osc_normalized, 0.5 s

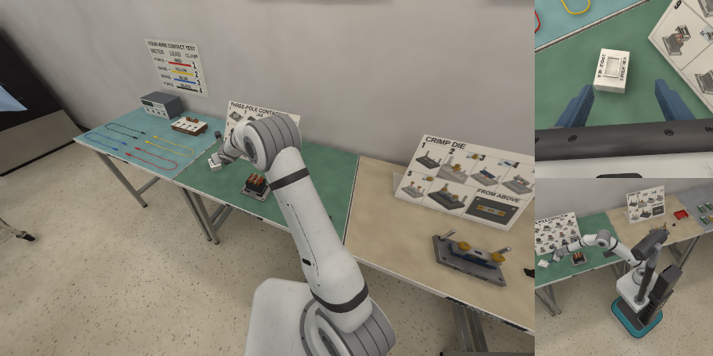R 659 498 111, 57 48 -66, 69 -72 8, 74. Base. Head 9 46. Camera 3 162 687, 69 10 -72, 15 -99 0

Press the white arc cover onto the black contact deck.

[0.135, 0.296, -0.146, 0.061, 0.044, -0.194, -0.35, 0.000, 0.000, 0.000, 0.000, 0.000]
